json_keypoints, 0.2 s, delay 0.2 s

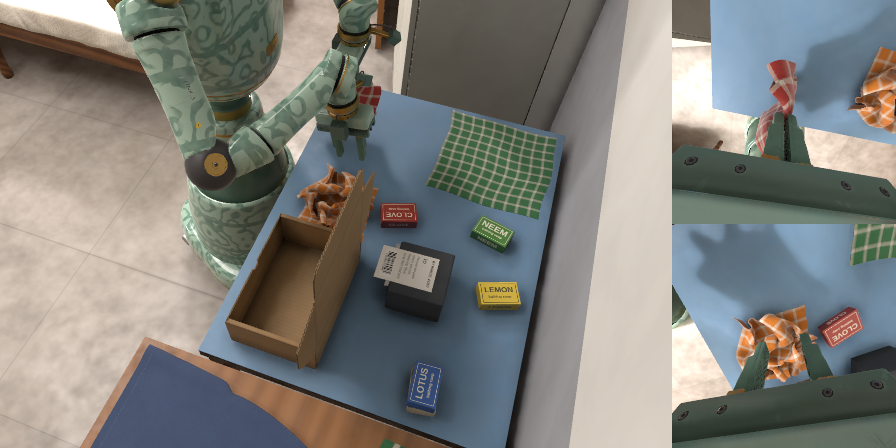R 387 -151 119, 16 -1 -99, 99 0 16, 40. L 329 24 150, -1 0 -100, -1 -100 0, 4. Base. Camera 638 -946 1063, -19 53 -83, 94 34 0
{"right": {"points": [367.6, -150.1, 237.2, 357.5, -150.9, 113.9, 416.8, -151.1, 123.7]}, "left": {"points": [329.5, 23.5, 269.9, 328.7, 11.9, 149.9, 328.8, 35.6, 149.9]}, "base": [0.0, 0.0, 0.000]}

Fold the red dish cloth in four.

{"right": {"points": [367.8, -150.3, 236.9, 357.7, -151.2, 113.6, 417.0, -151.3, 123.4]}, "left": {"points": [328.3, 23.2, 270.2, 327.2, 11.6, 150.2, 327.3, 35.3, 150.3]}, "base": [-0.1, 0.1, 0.000]}
